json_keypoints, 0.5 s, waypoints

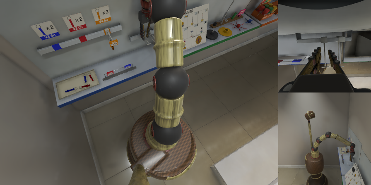R 631 -370 187, 1 0 -100, -20 -98 0, 28. Base. Camera 28 149 826, 36 -27 -89, -61 -79 0
{"arm": {"points": [629.9, -370.2, 307.4, 635.9, -347.1, 187.4, 626.2, -393.9, 187.4]}, "base": [0.0, 0.0, 0.000]}

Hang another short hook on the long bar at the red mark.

{"arm": {"points": [629.8, -370.4, 264.7, 635.8, -347.4, 144.6, 626.0, -394.1, 144.7]}}
